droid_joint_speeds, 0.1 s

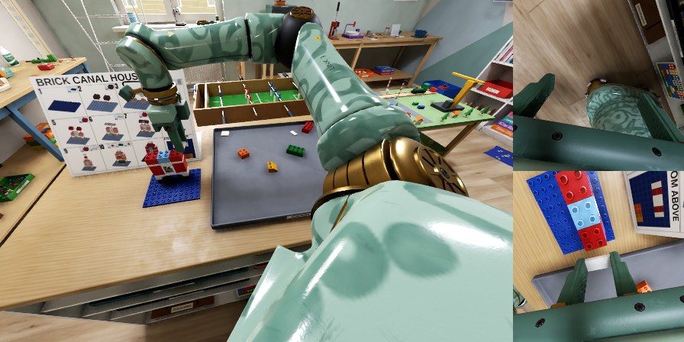R joints 132 48 -115 94 -104 102 -29, 557 -284 940, 0 0 -100, 62 -78 0, 31. L joints 30 44 -40 121 86 -123 92, 396 240 666, 0 0 -100, 0 -100 0, 110. Torso joints 196. Base. Head -58 46. Camera 175 -68 1229, 37 -59 -72, -85 -53 0

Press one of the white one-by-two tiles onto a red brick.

[-0.15, -0.14, 0.04, -0.13, 0.02, -0.14, -0.11, 0.82, 0.00, 0.00, 0.00, 0.01, 0.00, 0.00, 0.00, 0.00, 0.000, 0.000, 0.000, 0.00, 0.00, 0.00]
